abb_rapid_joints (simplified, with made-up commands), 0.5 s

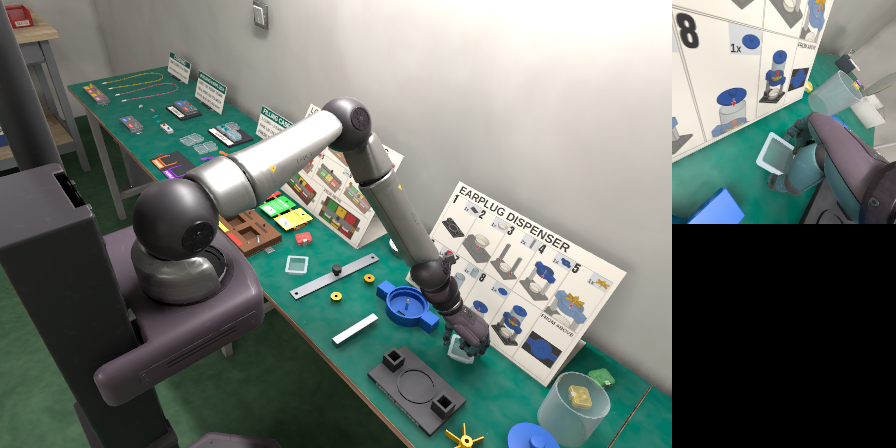R joints -7 84 -35 83 -23 0 93, 567 -242 826, 0 0 -100, 45 -89 0, 37, tips 15 11 125, 15 82 125, 6 44 72, -10 41 64, -21 39 58. Torso joints 863. Base. Camera -107 -524 1683, 53 58 -62, 77 -64 5
MoveAbsJ [-6.6,84.2,-34.7,82.9,-22.7,-0.4,92.9], v10, fine, tool0;
g_MoveTo 36.9;
Set_thumb [14.7,10.8,124.7];
Set_index [14.6,81.7,125.3];
Set_middle [5.9,43.6,72.1];
Set_ring [-9.8,40.8,64.0];
Set_little [-21.5,39.0,58.3];
Set_torso [863.3];
Set_base [0.0,0.0,0.0];

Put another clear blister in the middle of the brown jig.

MoveAbsJ [-16.3,75.2,-36.7,96.0,-22.2,-3.6,91.1], v150, fine, tool0;
g_MoveTo 34.4;
Set_thumb [14.7,12.6,124.6];
Set_index [14.6,80.3,125.3];
Set_middle [5.9,43.6,71.9];
Set_ring [-9.8,40.9,63.9];
Set_little [-21.5,38.9,58.8];
Set_base [-0.2,-0.2,0.0];
